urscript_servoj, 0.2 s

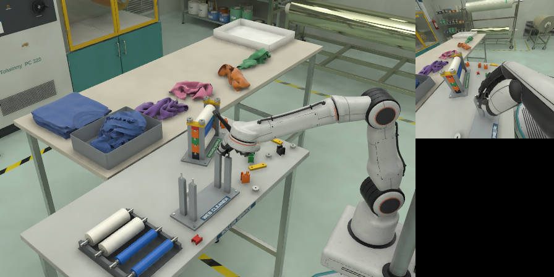R joints -38 8 97 -83 104 128, 604 149 207, 62 -9 -78, -16 -99 -1, 18, tips 21 46 176, 33 85 178, 9 86 177, -15 61 79, -31 59 72. Torso joints 388. Base. Camera -39 1300 1103, 44 -71 -54, -85 -53 0
servoj([-0.6642, 0.1441, 1.6970, -1.4473, 1.8089, 2.2348])
rq_move(222)
set_thumb([0.021, 0.046, 0.176])
set_index([0.033, 0.085, 0.178])
set_middle([0.009, 0.086, 0.177])
set_ring([-0.015, 0.061, 0.079])
set_little([-0.031, 0.059, 0.072])
set_torso([0.388])
set_base([0.000, 0.000, 0.0000])

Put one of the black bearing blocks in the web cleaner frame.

servoj([-0.6641, 0.1481, 1.7182, -1.4378, 1.7871, 2.2631])
rq_move(249)
set_thumb([0.023, 0.063, 0.172])
set_index([0.032, 0.076, 0.175])
set_middle([0.009, 0.079, 0.175])
set_little([-0.030, 0.059, 0.073])
